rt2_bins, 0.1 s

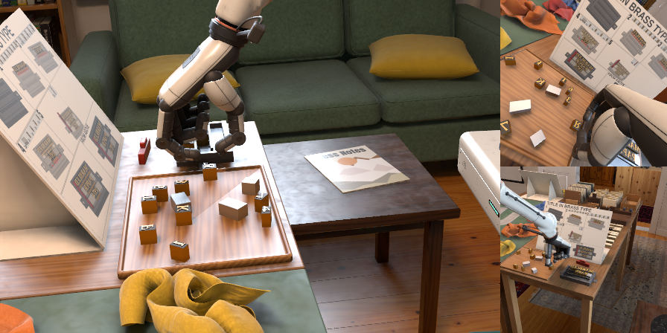R 608 -36 38, -18 -1 -98, 98 9 -18, 10, tips 25 44 155, 25 89 156, 9 61 105, -14 57 94, -30 56 85. Camera 503 997 474, 4 -91 -40, -100 -2 -5

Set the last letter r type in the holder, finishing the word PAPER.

0 128 131 127 128 127 129 236 128 128 128 128 128 128 128 128 128 128 128 128 128 128 128
